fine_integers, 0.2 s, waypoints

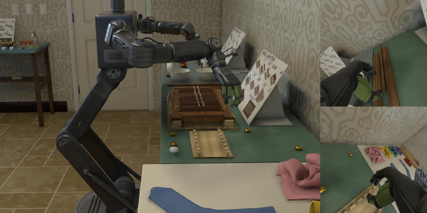R 484 -461 152, 0 0 -100, 51 -86 0, 32, tips 15 24 124, 24 70 125, 6 70 125, -10 40 67, -21 39 59. L 462 364 141, 0 0 -100, -93 -38 0, 45, tips 15 -17 124, 23 -76 125, 6 -77 125, -10 -40 66, -21 -39 60. Base. Camera 245 -1896 588, -2 95 -30, 100 1 -2
48402,-46146,15155,30294,8239,14,3171,1509,2355,12411,2389,7031,12519,603,7020,12491,-967,3995,6658,-2086,3905,5923,46176,36445,14085,-26067,17474,-18,4484,1502,-1674,12439,2326,-7643,12529,612,-7673,12524,-977,-4036,6621,-2146,-3942,5953,0,0,0

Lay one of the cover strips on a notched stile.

48397,-46149,15163,30297,8245,19,3125,1518,2351,12408,2394,7025,12543,602,7011,12547,-979,3984,6607,-2130,3899,5984,46269,38070,14085,-28127,13923,5,4516,1516,-1631,12423,2324,-7649,12527,607,-7726,12515,-979,-4074,6546,-2125,-3943,5956,10,47,3
